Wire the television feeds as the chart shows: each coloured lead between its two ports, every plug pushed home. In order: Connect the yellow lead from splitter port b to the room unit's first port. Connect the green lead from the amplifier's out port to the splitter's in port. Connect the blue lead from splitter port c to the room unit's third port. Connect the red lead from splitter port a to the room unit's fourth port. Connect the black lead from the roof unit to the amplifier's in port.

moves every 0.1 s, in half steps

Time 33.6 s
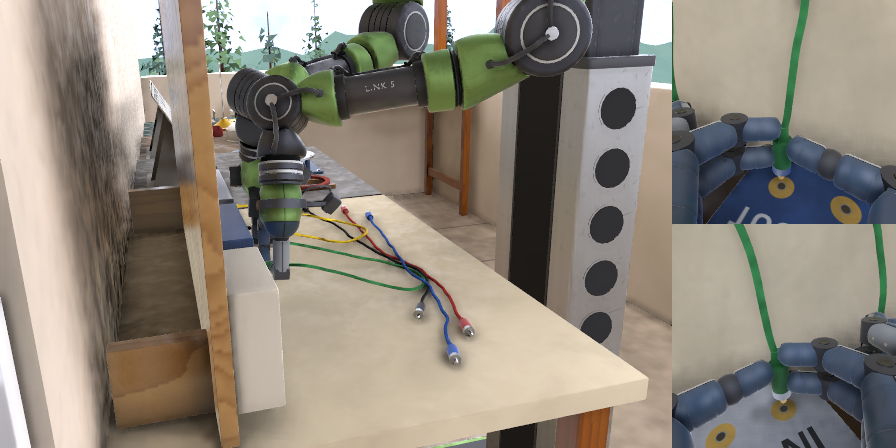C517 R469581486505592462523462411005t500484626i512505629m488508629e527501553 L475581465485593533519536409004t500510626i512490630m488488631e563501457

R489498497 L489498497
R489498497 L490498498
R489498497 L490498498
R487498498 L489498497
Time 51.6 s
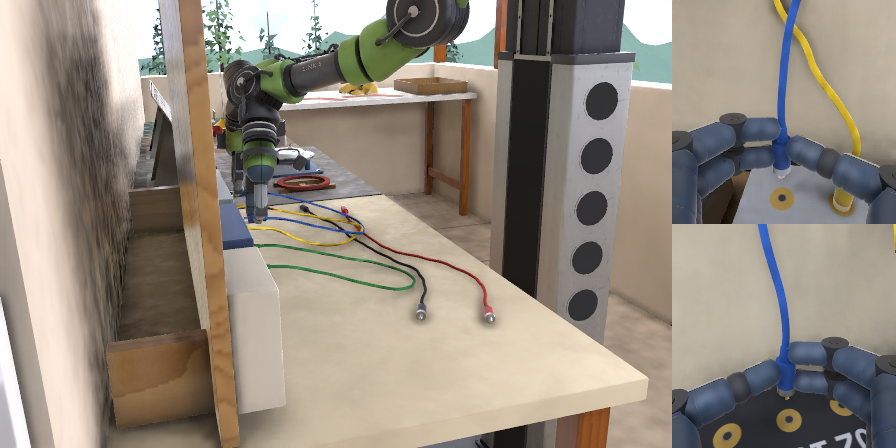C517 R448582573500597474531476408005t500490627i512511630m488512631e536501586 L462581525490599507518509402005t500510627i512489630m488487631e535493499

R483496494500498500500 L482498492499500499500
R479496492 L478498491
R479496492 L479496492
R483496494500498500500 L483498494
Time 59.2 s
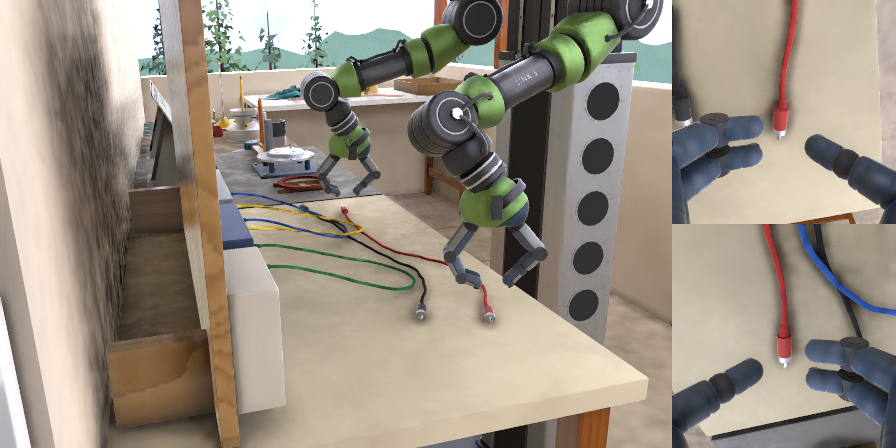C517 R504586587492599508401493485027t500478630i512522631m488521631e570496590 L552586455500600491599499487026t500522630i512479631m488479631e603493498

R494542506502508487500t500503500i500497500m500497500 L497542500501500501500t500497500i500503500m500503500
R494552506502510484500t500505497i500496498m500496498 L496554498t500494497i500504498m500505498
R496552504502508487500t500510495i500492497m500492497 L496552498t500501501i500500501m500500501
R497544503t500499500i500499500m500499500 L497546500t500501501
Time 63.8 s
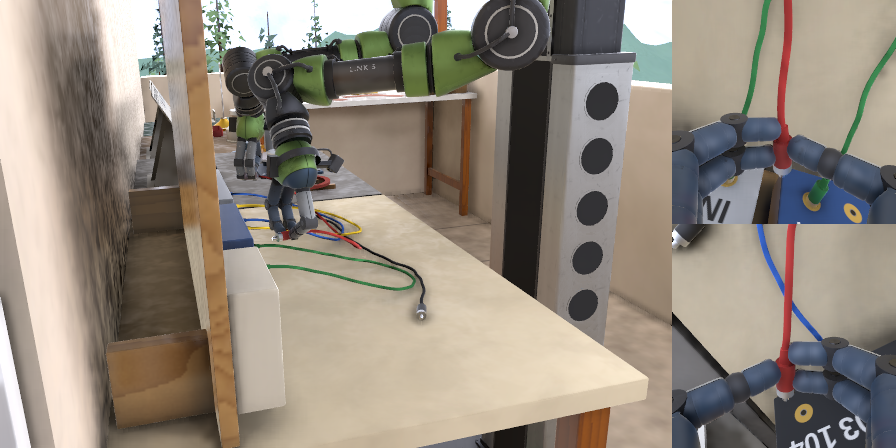C517 R452575583494599489491489401005t500489626i512511630m488512630e537501586 L480575483491600502546506411005t500511627i512490630m488488631e560501482

R474508508496446504500 L456510567503536503500
R473514506496446504500 L456514567503536503500
R472522508497450503500 L455522565503534503500
R473528506497456503500 L457528563501530501500
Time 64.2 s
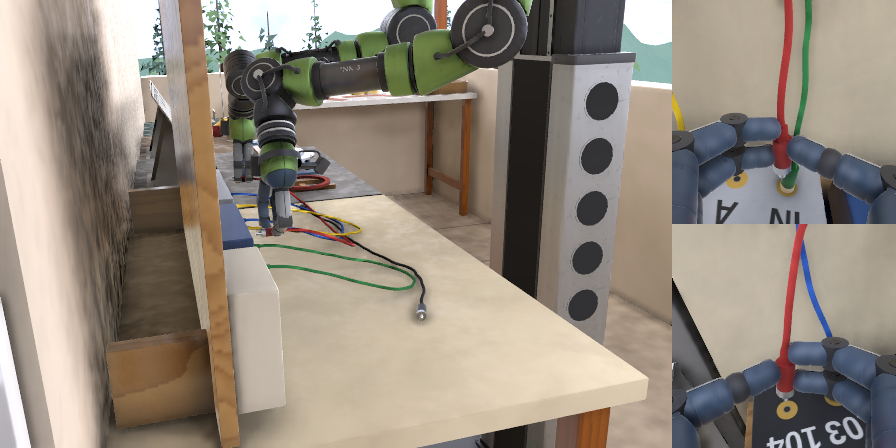C517 R448577584496599486520487403005t500489626i512511630m488512630e537501586 L472577493490599504528507404005t500510626i512490630m488488631e554500484

R477528505497470503500 L465528550501520501500
R483524502 L474524536
R490516501 L487516521
R497508500500498500500
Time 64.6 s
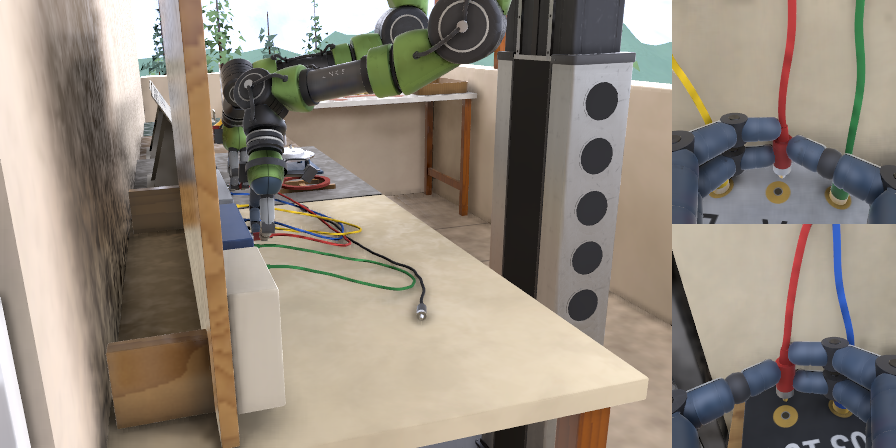C517 R444581584498599484532486407005t500489626i512511630m488512630e534501586 L467581500491599505520507402005t500510626i512490630m488488631e548499487

L500502503
hold
hold
hold
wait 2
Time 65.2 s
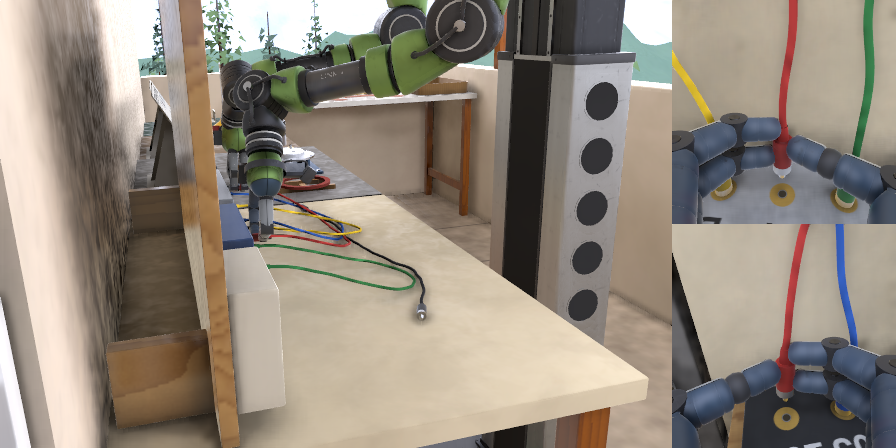C517 R444582584498599484533486407005t500489626i512511630m488512630e534501586 L467582500490599506520508402005t500510626i512490630m488488631e547499487

L503498497
R503496497
hold
hold
R503498500
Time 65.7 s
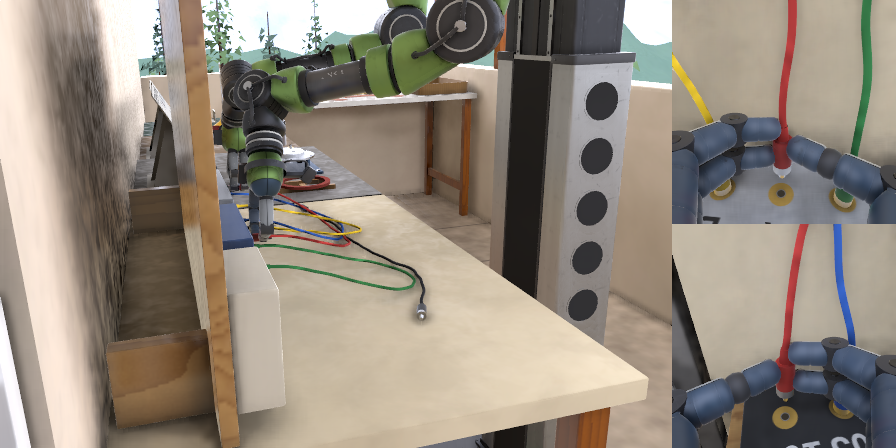C517 R444581584498599484533486407005t500489626i512511630m488512630e534501586 L467582500490599506520508402005t500510626i512490630m488488631e547499487

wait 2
R493498498500498500500 L496496498501502499500
R486498497500496500500 L489496497
R480498497 L485494495500502497500
R482498495499496499500 L485496495500502497500
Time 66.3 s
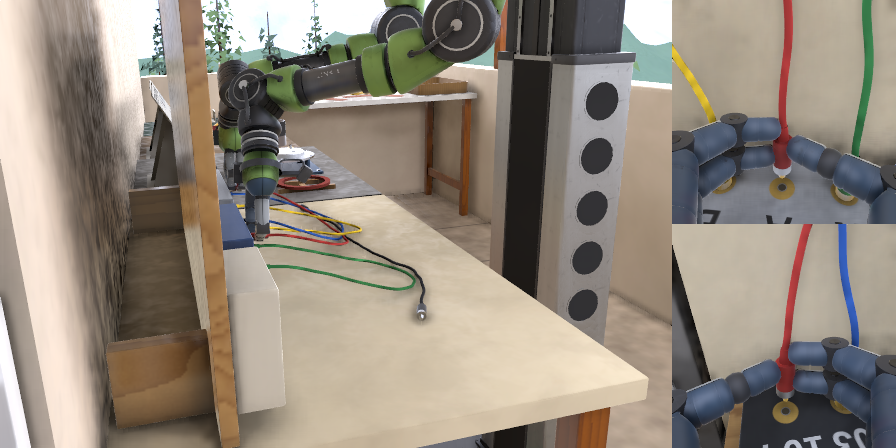C517 R442581584498599484534485407005t500489626i512511630m488512630e532501586 L465581500491599506519508402005t500510626i512490630m488488631e546498488

R485498495 L487498495
R487498495 L489498497
R489498497 L489498497
R490498496 L489498497
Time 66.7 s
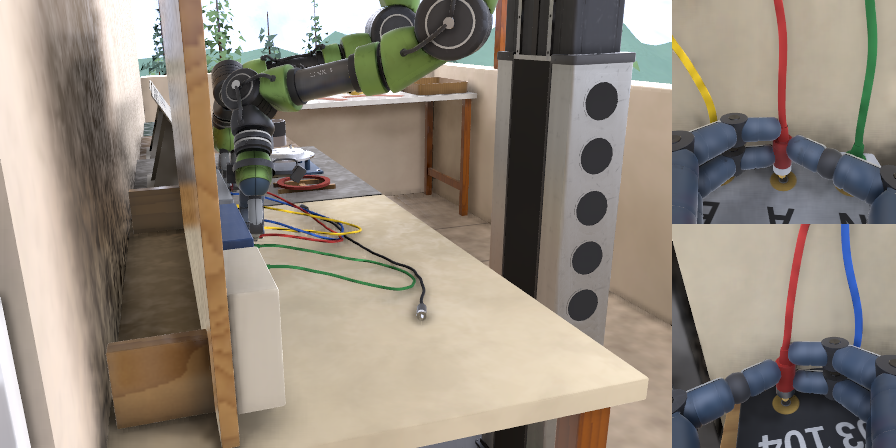C517 R440581583499599483535485407005t500489626i512511630m488512630e530501585 L463581499492599506518508402005t500510626i512490630m488488631e543498488

R489498497 L489498494
R487498495 L486498494
R485498495 L485498495
R483498494 L482498495
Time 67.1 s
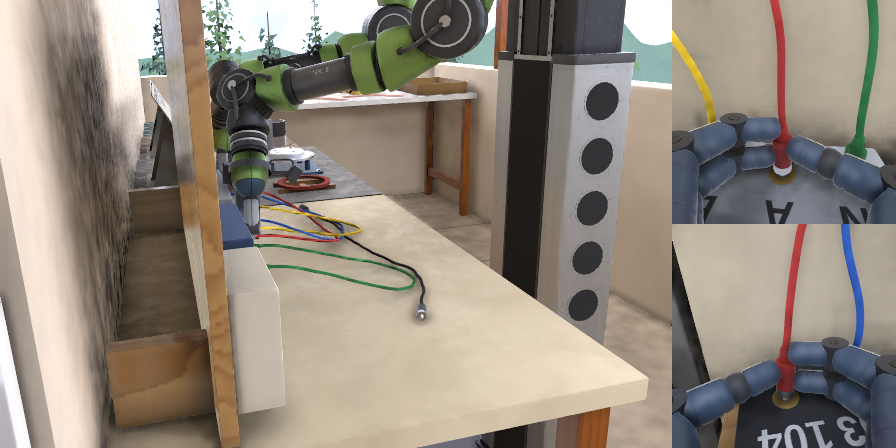C517 R438581583499599483535485407005t500489626i512511630m488512631e528501585 L462581499492600506518508402004t500510626i512489630m488488631e541497488

R480498494 L480498494
R478498494 L478498494
R473498492 L475498494
R472496491 L475498494
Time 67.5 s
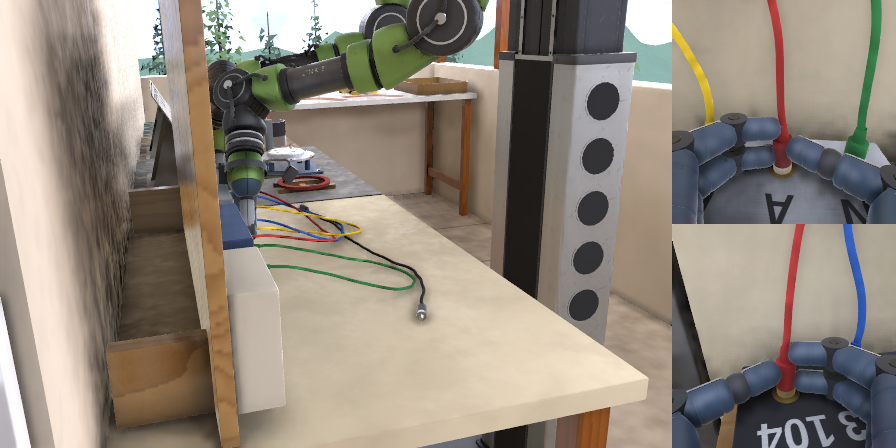C517 R437581583499599483535485407005t500490626i512511630m488512631e525500585 L460581498493600506518507402004t500510626i512489630m488488631e539496489

L478498494
hold
L479498495
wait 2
R487496495 L486498497
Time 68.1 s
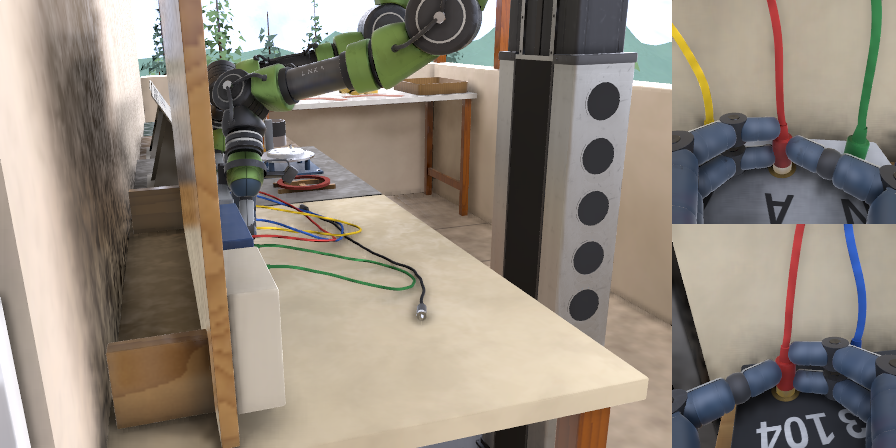C517 R437581583499599483535485407005t500490626i512511630m488512631e524500585 L460581498493600506518507402004t500510626i512489631m488488631e538496489

R493496498 L493498498
R499498499 L500498500
R501498499i500488493 L503498500t500487492
R501498499t500508496i500492496m500491495 L503498500t500492496i500508495m500510494
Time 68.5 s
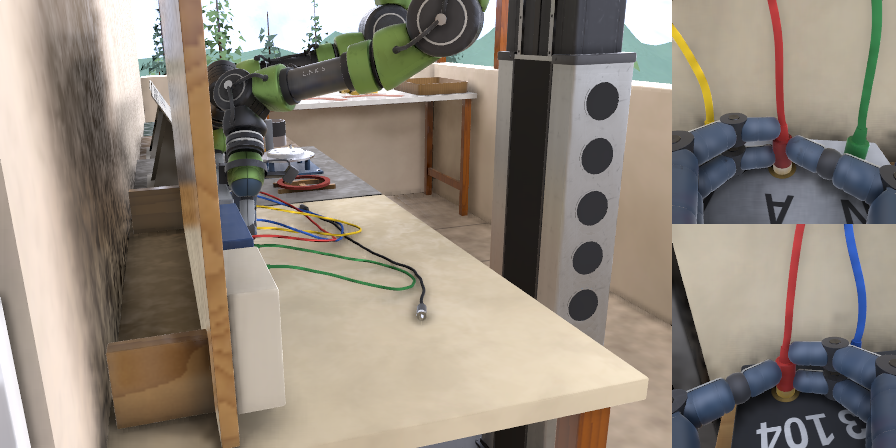C517 R437581583499599483535485407005t500490626i512511630m488512631e526501585 L460581498492599506518507402004t500510626i512489631m488488631e540497489

Rt500499501i500500499m500499498 Lt500501500i500500498m500501497
Rt500493504i500505501m500504500 Lt500507503i500494500m500496499
Rt500492504i500506501m500505500 Lt500508503i500494500m500495499
R501498499t500492503i500506500m500505500 Lt500508503i500494500m500495499
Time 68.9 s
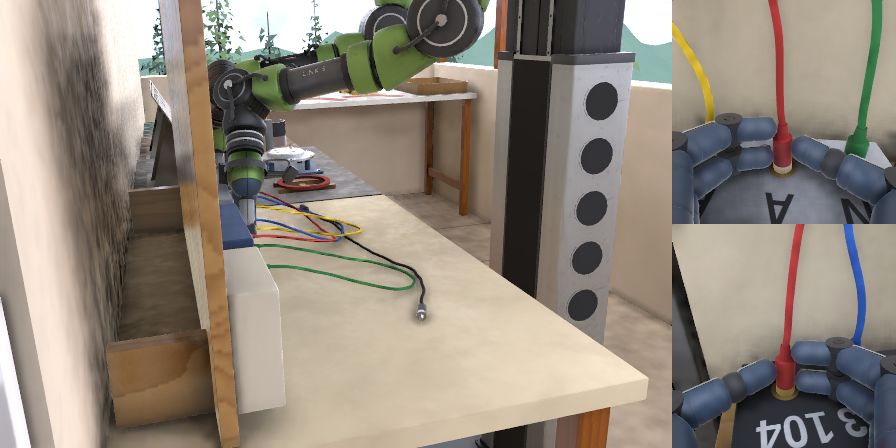C517 R436581582499599483535485407013t500485629i512515631m488515631e526501585 L460581498492599506518508402013t500515628i512485630m488485630e540497488

Rt500496501i500503500m500503500 L503500500i500497500m500497500
Rt500499500m500501500 Lt500501500i500499500m500499500
R504496502 L506496500
R510486504 L511486500t500499500
